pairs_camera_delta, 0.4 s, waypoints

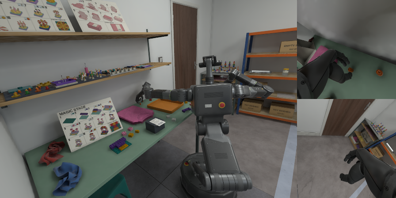R 846 -101 1560, 10 93 34, 7 -35 93, 44, tips 15 17 125, 24 76 125, 6 76 125, -10 40 66, -21 39 60. L -103 37 1728, 9 94 34, 95 -18 24, 28, tips 15 -25 124, 23 -68 125, 7 -68 125, -10 -41 66, -22 -39 59. Base. Camera 648, -9 -94 -34

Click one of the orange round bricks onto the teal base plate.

R: grip=-1 thumb thumb_x=+0 thumb_y=+0 thumb_z=+0 index index_x=+0 index_y=+0 index_z=+0 middle middle_x=+0 middle_y=+0 middle_z=+0 ring ring_x=+0 ring_y=+0 ring_z=+0 little little_x=+0 little_y=+0 little_z=+0 | L: position x=+2 y=+13 z=+6 grip=-15 thumb thumb_x=+0 thumb_y=-7 thumb_z=+0 index index_x=+0 index_y=+8 index_z=+0 middle middle_x=+0 middle_y=+9 middle_z=+0 ring ring_x=+0 ring_y=+0 ring_z=+0 little little_x=+0 little_y=+0 little_z=+0 | base forward=+0 left=+0 turn_left=+0.0
